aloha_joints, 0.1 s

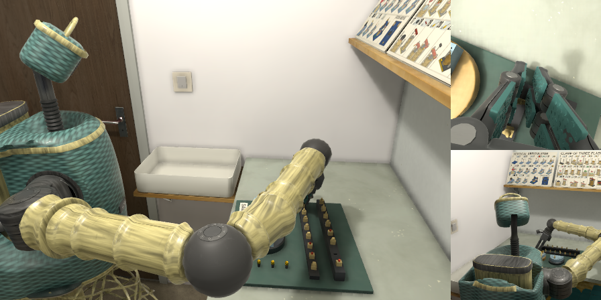R joints 99 32 85 94 -67 -65 -32, 786 51 57, -1 47 -88, 100 1 0, 12. Torso joints 492. Base. Camera 555 -885 646, -2 91 -40, 100 0 -4
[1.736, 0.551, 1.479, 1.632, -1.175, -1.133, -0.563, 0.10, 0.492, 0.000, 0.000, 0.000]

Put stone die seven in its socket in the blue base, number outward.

[1.740, 0.551, 1.479, 1.631, -1.171, -1.136, -0.563, 0.00, 0.492, 0.000, 0.000, 0.000]
